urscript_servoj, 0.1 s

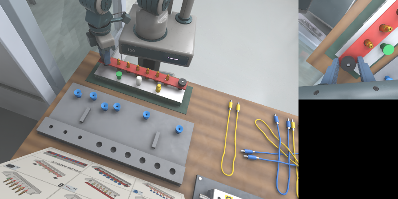R joints 23 4 -1 137 0 39 -154, 344 -127 65, 0 0 -100, 76 65 0, 37. Torso joints 474. Camera 812 80 588, -53 -2 -85, -18 98 9
servoj([0.3961, 0.0620, -0.0220, 2.3953, -0.0031, 0.6864, -2.6943])
rq_move(169)
set_torso([0.474])

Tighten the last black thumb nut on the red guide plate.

servoj([0.3961, 0.0620, -0.0220, 2.3954, -0.0029, 0.6862, -2.6926])
